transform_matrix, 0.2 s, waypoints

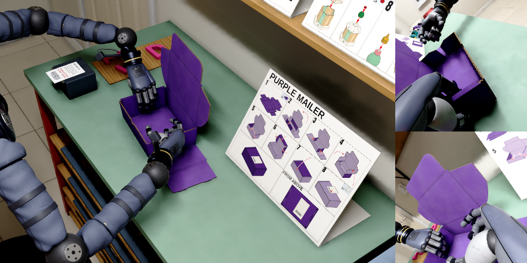R 532 -114 119, -2 99 -14, 100 2 -4, 40, tips 15 9 124, 15 85 125, 6 44 74, -10 40 66, -22 39 60. L 545 103 33, 0 -5 -100, -2 100 -5, 14, tips 15 -35 123, 21 -63 125, 4 -64 124, -12 -65 121, -27 -63 109. Base. Camera 96 -1261 1182, 33 67 -67, 90 -44 -1
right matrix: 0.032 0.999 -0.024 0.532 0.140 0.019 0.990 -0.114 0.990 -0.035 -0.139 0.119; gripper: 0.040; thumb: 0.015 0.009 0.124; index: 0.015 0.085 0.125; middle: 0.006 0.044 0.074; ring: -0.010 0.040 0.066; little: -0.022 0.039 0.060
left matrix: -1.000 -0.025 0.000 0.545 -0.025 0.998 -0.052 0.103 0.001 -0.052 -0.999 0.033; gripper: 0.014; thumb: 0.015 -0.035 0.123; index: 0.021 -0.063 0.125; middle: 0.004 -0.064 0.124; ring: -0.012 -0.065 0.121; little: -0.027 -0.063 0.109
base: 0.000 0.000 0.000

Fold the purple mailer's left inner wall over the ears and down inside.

right matrix: 0.031 0.999 -0.024 0.532 0.139 0.020 0.990 -0.115 0.990 -0.034 -0.138 0.118; gripper: 0.039; thumb: 0.014 0.009 0.123
left matrix: -1.000 -0.024 0.001 0.544 -0.024 0.998 -0.053 0.103 0.000 -0.053 -0.999 0.033; gripper: 0.000; thumb: 0.016 -0.051 0.118; index: 0.020 -0.051 0.121; middle: 0.004 -0.060 0.123; ring: -0.012 -0.064 0.121; little: -0.027 -0.062 0.109
